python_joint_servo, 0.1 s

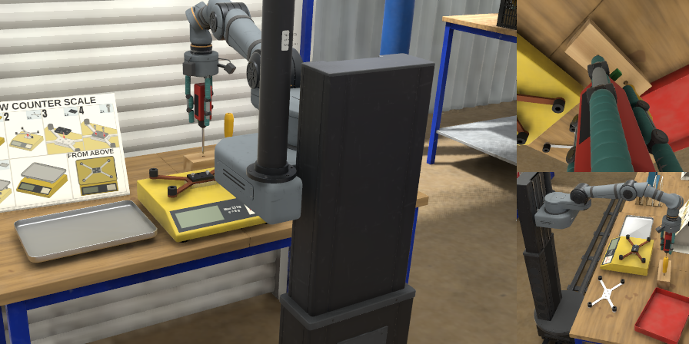R joints 0 6 69 36 -27 89 -122, 728 -56 192, -1 -1 -100, 100 0 -1, 49. Torso joints 869. Base. Camera -965 716 768, 80 -46 -37, -49 -87 3
arm.servo_j([-0.007, 0.112, 1.212, 0.625, -0.473, 1.560, -2.127])
arm.gripper.move(0.049)
torso.move(0.869)
base.move(0.000, 0.000, 0.000)

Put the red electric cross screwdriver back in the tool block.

arm.servo_j([-0.016, 0.120, 1.209, 0.646, -0.472, 1.536, -2.114])
arm.gripper.move(0.039)
